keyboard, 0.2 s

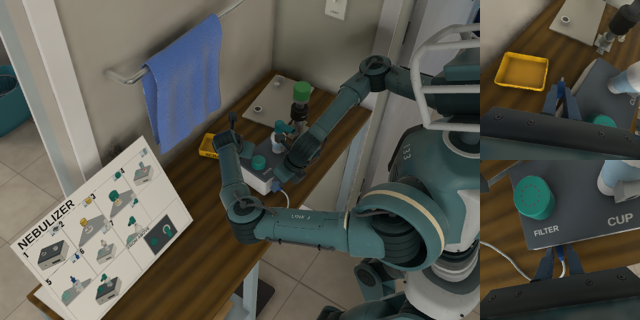R 121 1156 963, -30 94 14, 69 10 72, 24. L 9 1122 1074, 19 77 61, 95 0 -31, 12. Base. Camera 1196, 0 74 68, 100 -1 0

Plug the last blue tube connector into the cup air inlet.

R> d2 r4 s1 L> x5
